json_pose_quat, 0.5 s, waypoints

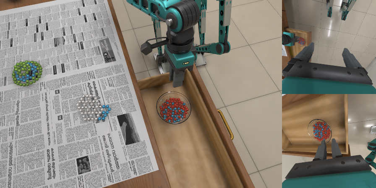R 516 -362 745, 28 -1 -96, -96 1 -28, 21. L 402 -79 1053, 0 0 -100, 0 100 0, 94. Camera 754 -544 1253, -40 11 -91, 28 96 0
{"right": {"position": [0.516, -0.362, 0.745], "rotation": [0.099, -0.696, 0.704, -0.102], "gripper": 0.021}, "left": {"position": [0.402, -0.079, 1.053], "rotation": [0.000, 0.000, -1.000, 0.000], "gripper": 0.094}}

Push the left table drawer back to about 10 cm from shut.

{"right": {"position": [0.570, -0.263, 0.757], "rotation": [0.047, -0.701, 0.694, -0.154]}}
